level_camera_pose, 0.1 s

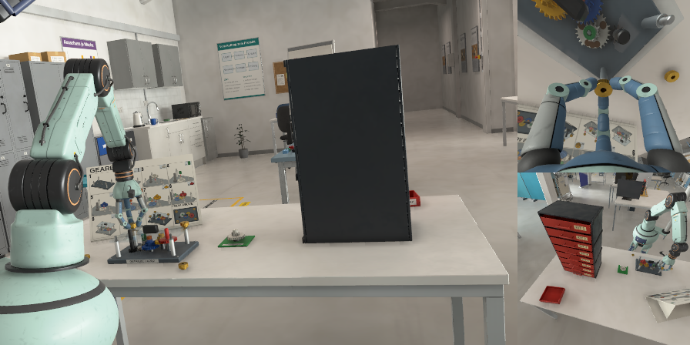R -474 379 1569, 1 100 0, -100 1 8, 21, tips 0 -19 146, 16 9 146, -16 9 146. Base. Camera 472, -2 16 99, 99 12 0
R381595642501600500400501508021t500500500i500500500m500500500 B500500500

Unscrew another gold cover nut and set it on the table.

R381594642500600499409500458006t500511495i489491493m514495494
